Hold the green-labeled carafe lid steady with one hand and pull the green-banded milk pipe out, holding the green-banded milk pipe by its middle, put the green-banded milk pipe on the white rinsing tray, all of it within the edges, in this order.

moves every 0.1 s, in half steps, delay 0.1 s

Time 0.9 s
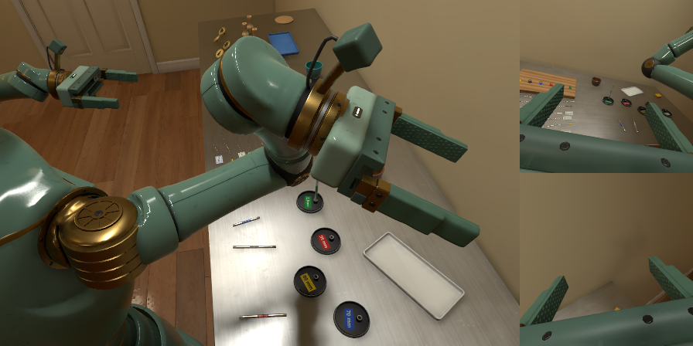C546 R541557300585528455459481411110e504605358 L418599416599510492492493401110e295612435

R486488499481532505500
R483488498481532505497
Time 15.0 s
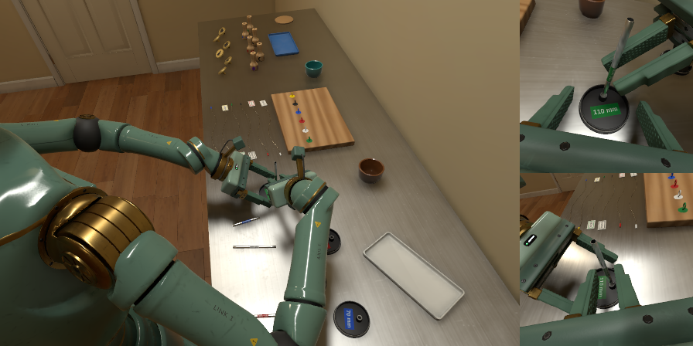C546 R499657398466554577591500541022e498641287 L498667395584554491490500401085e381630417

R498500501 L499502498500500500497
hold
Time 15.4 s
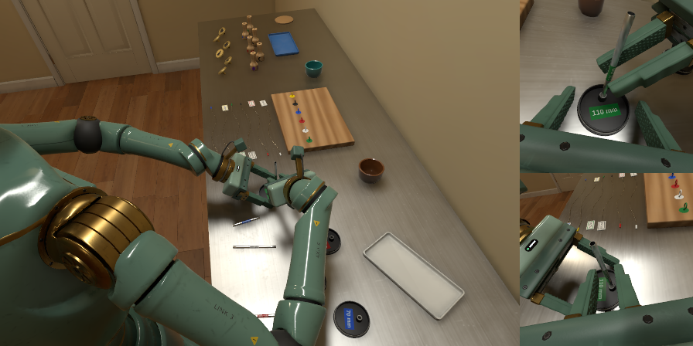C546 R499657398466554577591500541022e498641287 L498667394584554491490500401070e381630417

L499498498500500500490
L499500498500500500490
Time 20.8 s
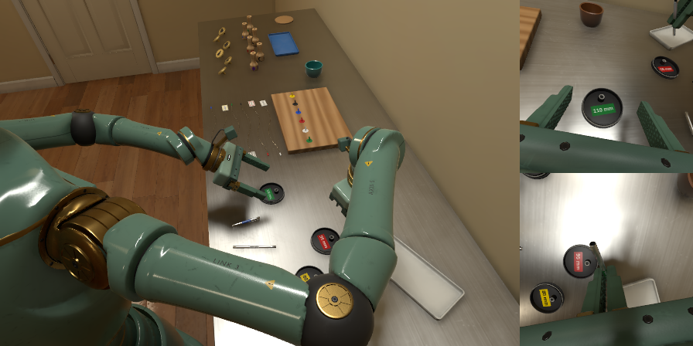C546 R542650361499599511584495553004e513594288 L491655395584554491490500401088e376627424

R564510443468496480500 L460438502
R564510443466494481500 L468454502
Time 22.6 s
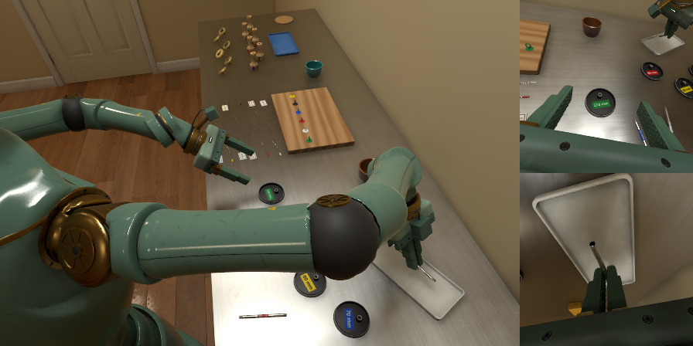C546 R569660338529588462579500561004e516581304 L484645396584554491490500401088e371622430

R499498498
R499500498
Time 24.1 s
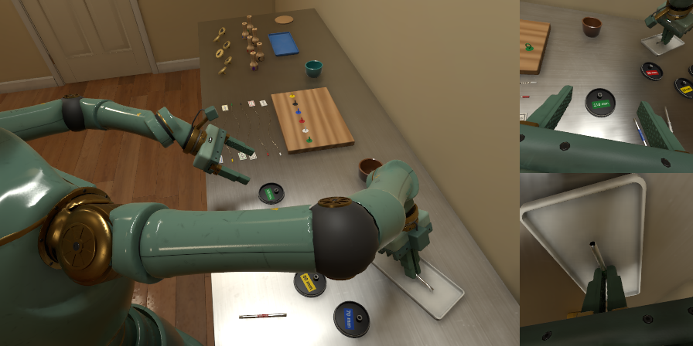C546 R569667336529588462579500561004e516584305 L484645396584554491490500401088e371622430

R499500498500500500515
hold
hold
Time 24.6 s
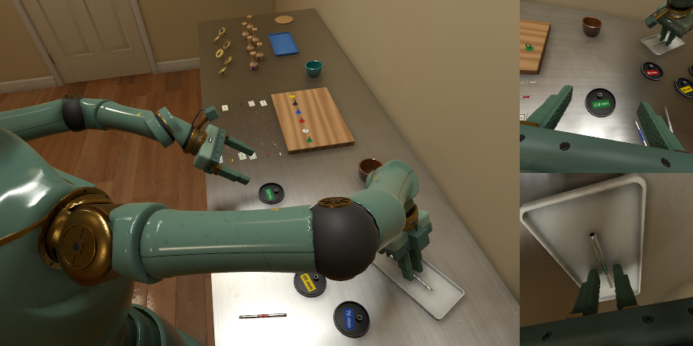C546 R569667336530588462579499561019e516584305 L484645396584554491490500401088e371622430

R498486501e499500493
R494474508505500503505e497498484
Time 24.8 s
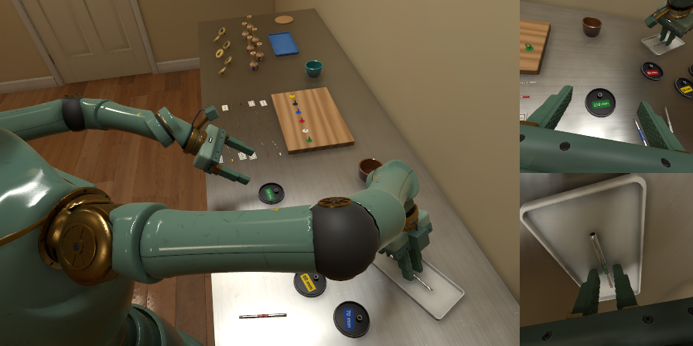C546 R569666336529588462579500561019e516584305 L484645396584554491490500401088e371622430

R488462517512500508500e495494478
R485462525520500515509
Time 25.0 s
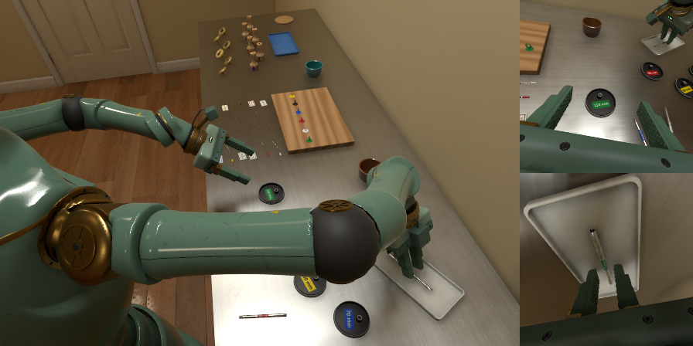C546 R568663338528589465579499561024e516583302 L484645396584554491490500401088e371622430

R483474530526500520500
R481486531529502523508
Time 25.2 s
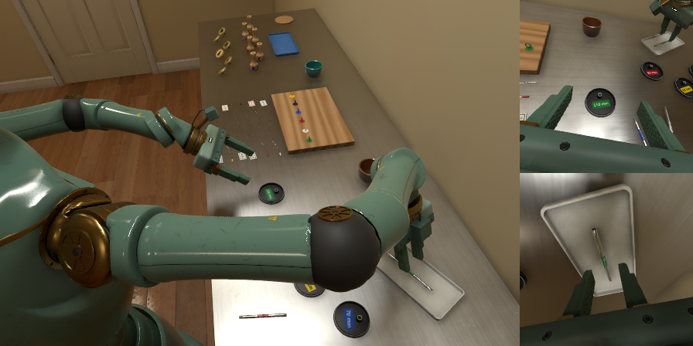C546 R567659341522594473579499561033e515584299 L484645396584554491490500401088e371622430

R482490532530502522500
R478488533530502522509
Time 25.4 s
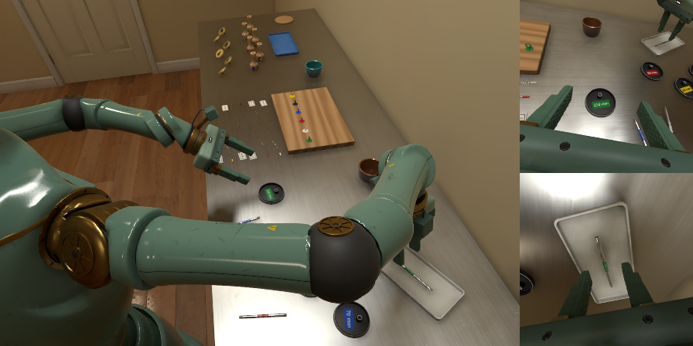C546 R565658344514598483580499560041e515585297 L484645396584554491490500401088e371622430

R471486534532502523500
R462486539532502523508
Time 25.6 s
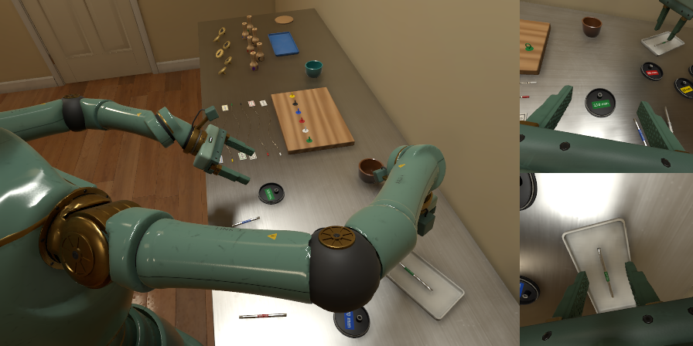C546 R562657348505600495580499560050e515587295 L484645396584554491490500401088e371622430

R453488541532500523500
R441486545532500523508
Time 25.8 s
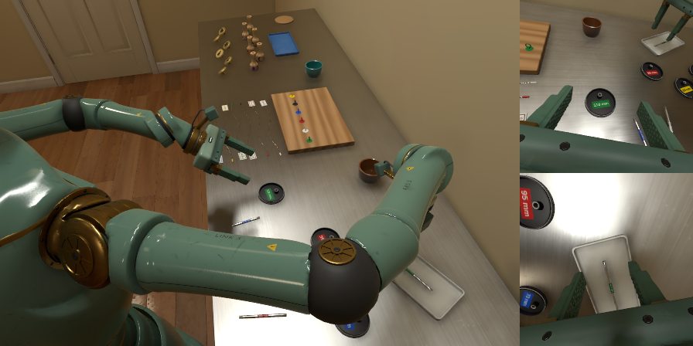C546 R558655352497600507581499559058e514590292 L484645396584554491490500401088e371622430

R430484547532502523500
R420484550532502523509
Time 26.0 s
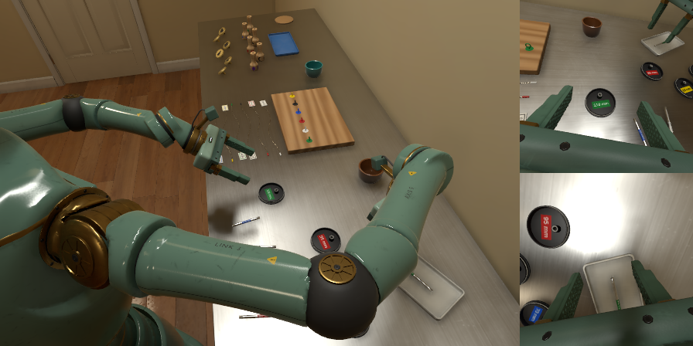C546 R551654357488598518581499559066e513594289 L484645396584554491490500401088e371622430

R409484553532502523500e490550469
R403484556532502523508e486548473
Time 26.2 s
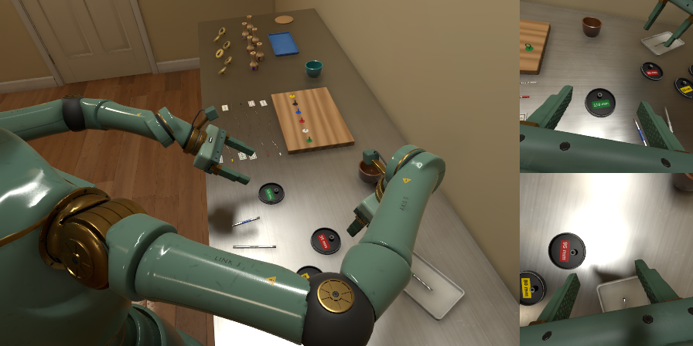C546 R542652363480593530581498558075e512600286 L484645396584554491490500401088e371622430

R398484555530502522500
R397484558530500522507
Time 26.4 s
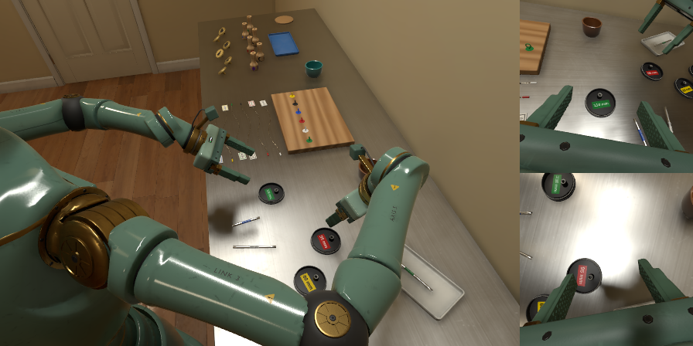C546 R532651369473587540582499557083e510605283 L484645396584554491490500401088e371621430

R399490557529500523500
R402498557528502521506
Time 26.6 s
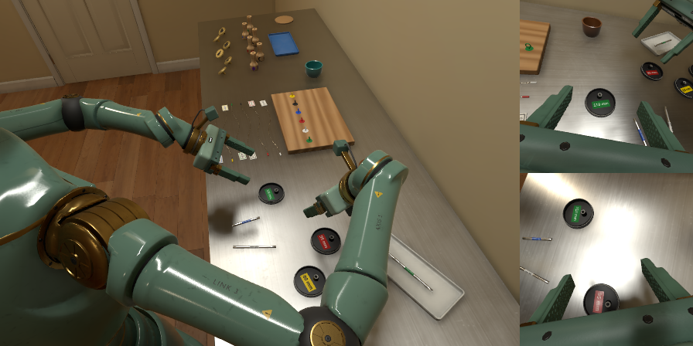C546 R520649375467580549582499557090e509610282 L484645396584554491490500401088e371621429

R406506556528502521500
R422520553525500518500
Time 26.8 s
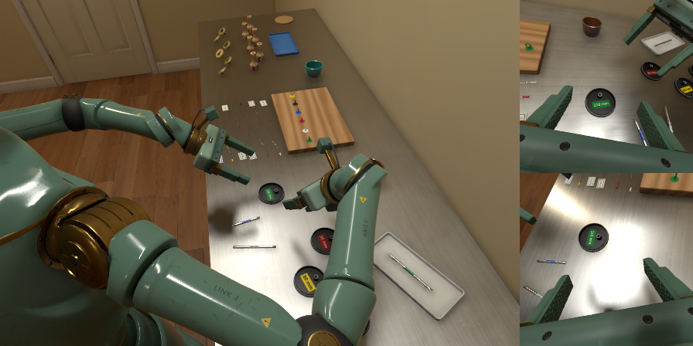C546 R510649382461572557582499557096e508615281 L484645396584554491490500401088e371621430

R442540550520500515500
R462546542514502511500
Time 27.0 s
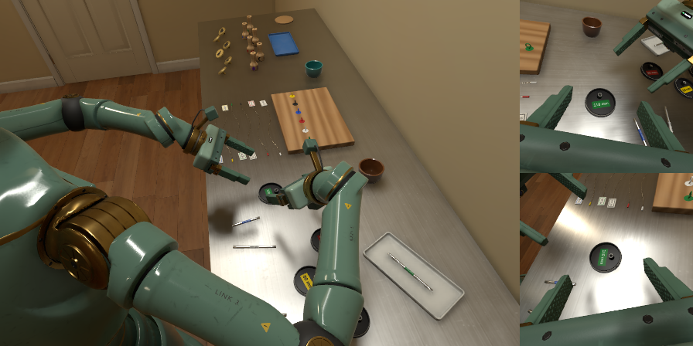C546 R502652387457564563582500557096e507620283 L484645396584554491490500401088e371621430

R479536528509502505500
R489522514504500502500
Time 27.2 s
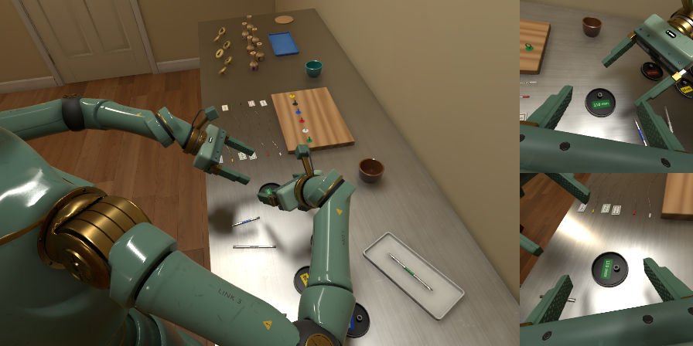C546 R499657391455560566583500556096e506624285 L484645396584554491490500401088e371621430

hold
hold
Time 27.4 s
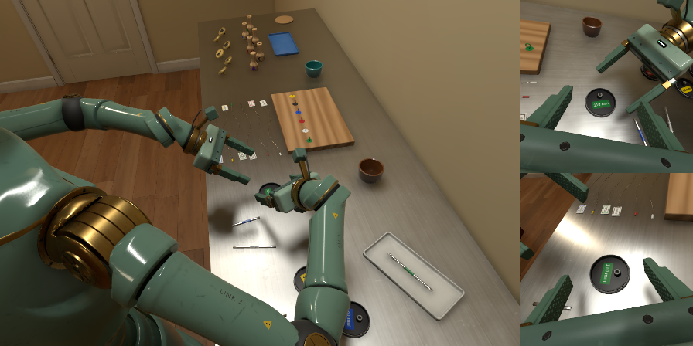C546 R498659393454559567582500557096e506625286 L484645396584554491490500401088e371621430

hold
R499500498
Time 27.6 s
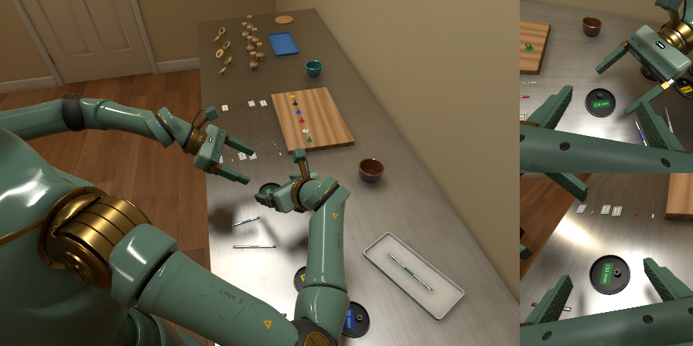C546 R498659392455559567583500556096e506625285 L484645396584554491490500401088e371621430

hold
R498502501
R495506504
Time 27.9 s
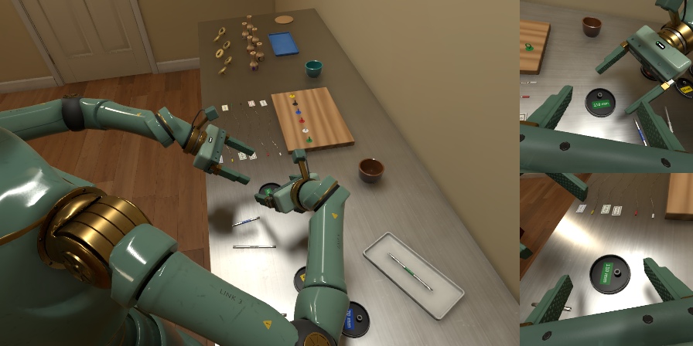C546 R498659393455559567583500556096e506625286 L484645396584554491490500401088e371621430

R494512508501500502493
R490518513
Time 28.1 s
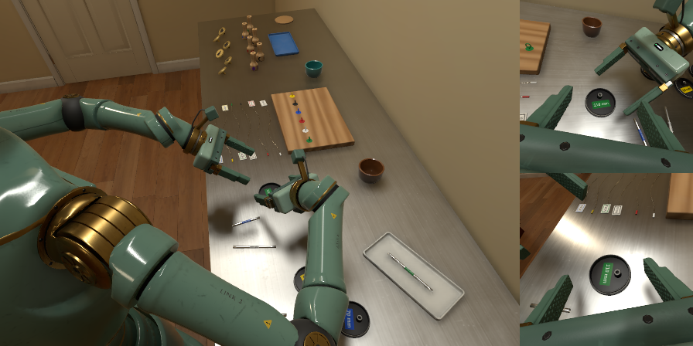C546 R497661393454559567583500557089e506627286 L484645396584554491490500401088e371621430

R488524517502502499495
R487526519
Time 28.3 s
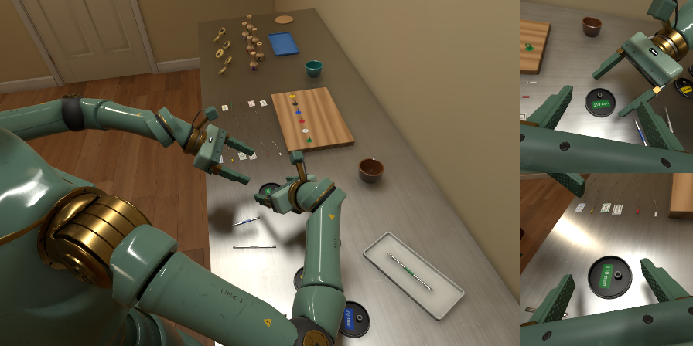C546 R496663395455559567583500556084e505629288 L484645396584554491490500401088e371621430

R487522516
R493514511
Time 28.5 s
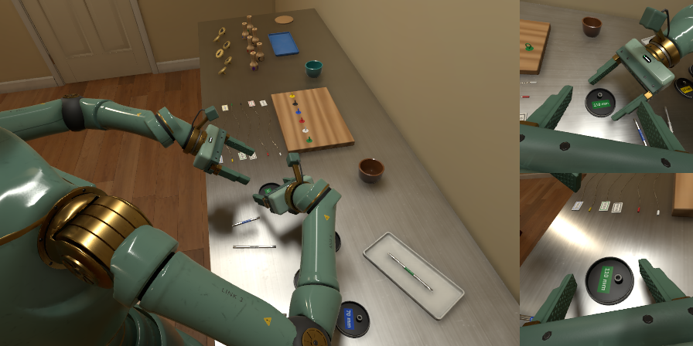C546 R495666397455559567583499556084e505631289 L484645396584554491490500401088e371621430

R495508504
hold
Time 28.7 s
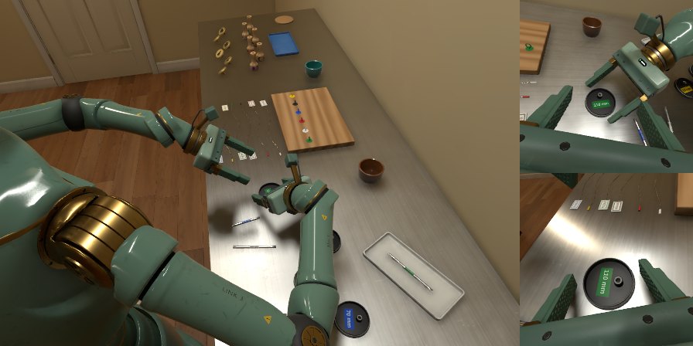C546 R495667398455558568583499556084e505632290 L484645396584554491490500401088e371621430

R497500500
hold
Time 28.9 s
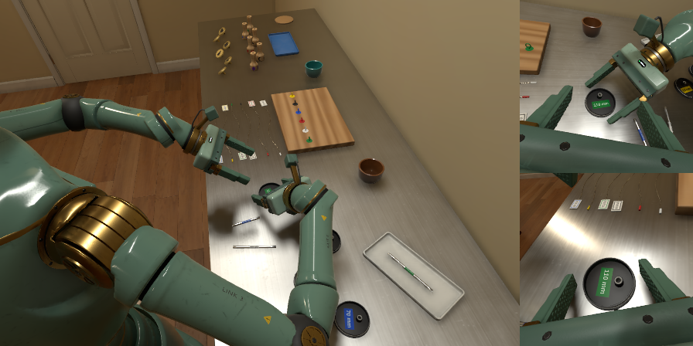C546 R494667398455559567583499556084e505632290 L484645396584554491490500401088e371621430

R500498500500500500460
R500498500500500500460
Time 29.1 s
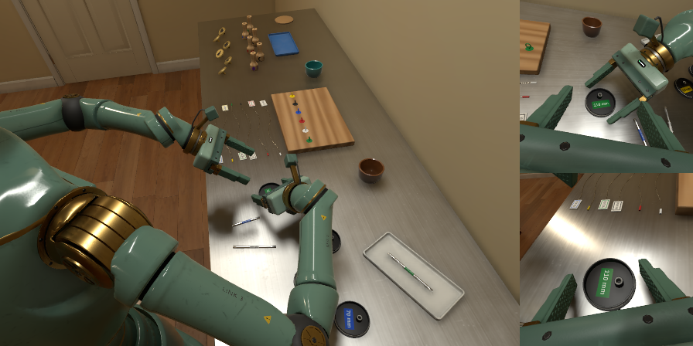C546 R494667398455559567583499556068e505632290 L484645396584554491490500401088e371621430

R499500498500500500460
R499500498500500500490
R499498498500500500490
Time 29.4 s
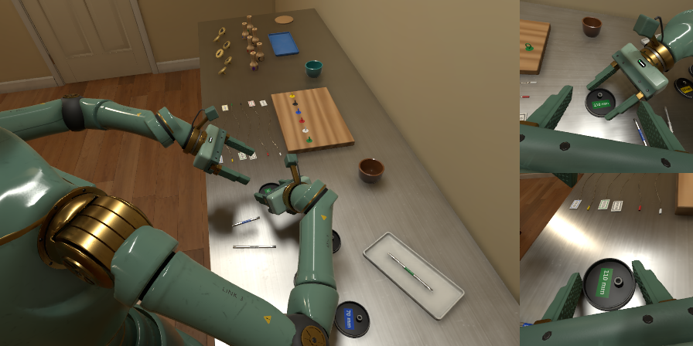C546 R494667398455559567583499556067e505632290 L484645396584554491490500401088e371621430

R500498500500500500490
hold
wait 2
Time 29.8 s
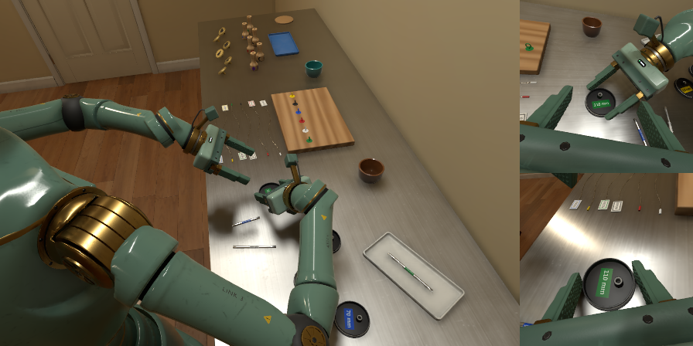C546 R495667398455558568583499556067e505632290 L484645396584554491490500401088e371621430

R499500498
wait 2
R500488500
R500472500
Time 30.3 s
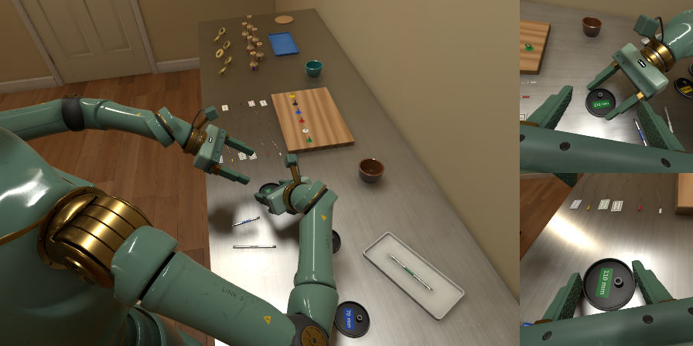C546 R494667398455558568583500556067e505632290 L484645396584554491490500401088e371621430

R506450498500502500500
R518438493500508500500
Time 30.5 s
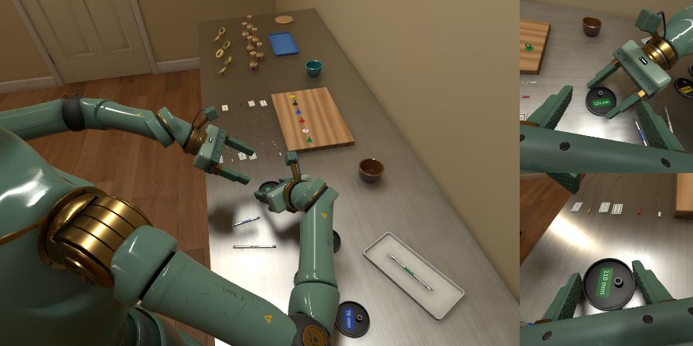C546 R495663398455559568583500555067e506629289 L484645396584554491490500401088e371621430

R546454483500518500500
R573476476501528502500
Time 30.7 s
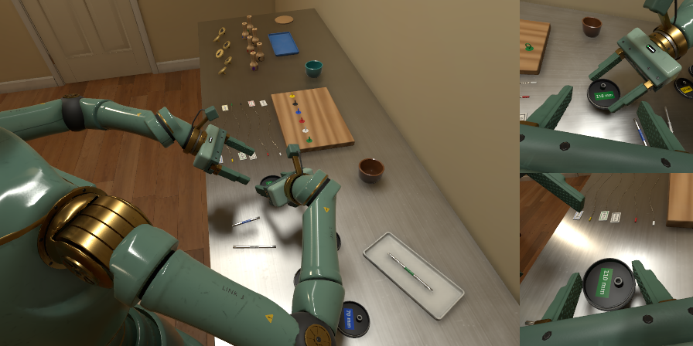C546 R498656397458559569586499552067e507625287 L484645396584554491490500401088e371621430

R584492473501534502500
R584504473500534500500e483506470
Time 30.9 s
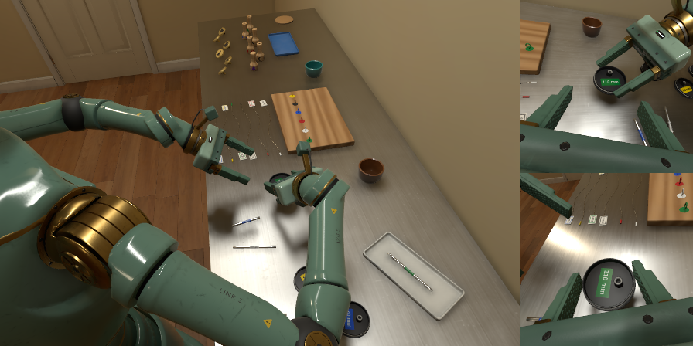C546 R506654394466558574591500542067e506623282 L484645396584554491490500401088e371621430

R568522478499528498500e482520481
R547540485499520498500e484524490
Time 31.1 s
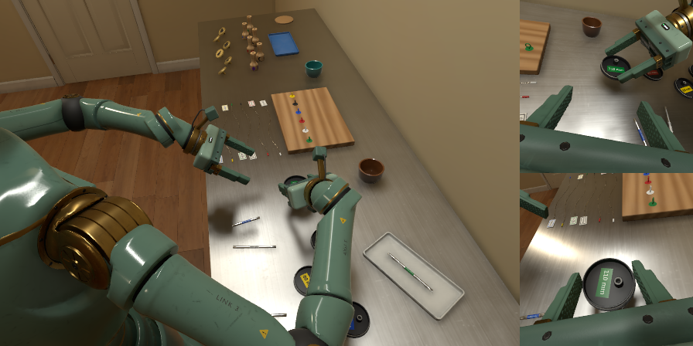C546 R515655391475558578595500531067e504625280 L484645396584554491490500401088e371622430

R525548493500512500500e487522497
R509546498
